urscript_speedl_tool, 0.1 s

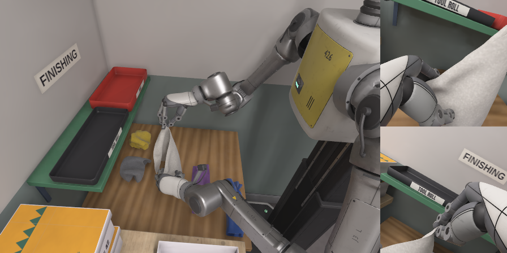R -68 514 584, -39 91 -16, -92 -39 2, 0, tips 17 43 135, 25 54 136, 7 52 136, -11 52 131. L -45 686 505, -1 59 81, 100 0 1, 25, tips 15 -29 134, 25 -71 135, 6 -71 135, -11 -72 131. Base. Camera 885, 3 66 75, 100 -4 0

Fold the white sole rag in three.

speedl(in_tool([0.000, 0.000, 0.000, 0.00, 0.00, 0.00]), a=5) # right
rq_move(254) # right
set_thumb([0.000, 0.000, 0.000]) # right
set_index([0.000, 0.000, 0.000]) # right
set_middle([0.000, 0.000, 0.000]) # right
set_ring([0.000, 0.000, 0.000]) # right
speedl(in_tool([-0.016, -0.008, -0.039, 0.00, 0.00, 0.00]), a=5) # left
rq_move(193) # left
set_thumb([0.000, 0.000, 0.000]) # left
set_index([0.000, 0.000, 0.000]) # left
set_middle([0.000, 0.000, 0.000]) # left
set_ring([0.000, 0.000, 0.000]) # left
set_base([0.000, 0.000, 0.00])
